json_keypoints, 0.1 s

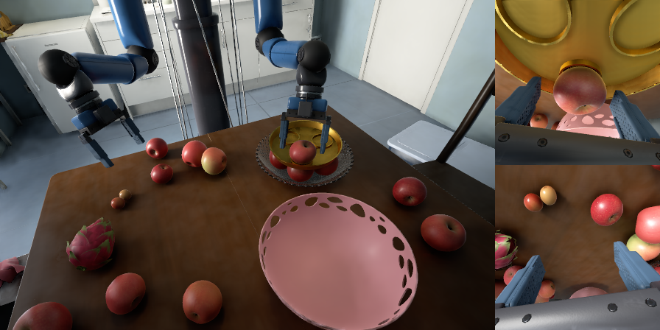R 413 -296 153, 30 30 -90, -71 71 0, 94. L 524 152 120, 40 -26 -88, 59 81 3, 94. Base. Camera 1023 -126 544, -74 18 -65, 29 95 -6
{"right": {"points": [377.2, -333.0, 261.9, 453.6, -336.7, 153.2, 372.8, -256.3, 153.5]}, "left": {"points": [476.1, 183.8, 225.0, 557.5, 198.4, 121.1, 490.4, 106.4, 117.9]}, "base": [0.0, 0.0, 0.000]}

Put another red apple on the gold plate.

{"right": {"points": [377.0, -332.9, 262.0, 453.4, -336.6, 153.4, 372.6, -256.2, 153.6]}, "left": {"points": [467.7, 198.7, 250.7, 548.7, 215.5, 146.8, 484.0, 121.8, 143.7]}}
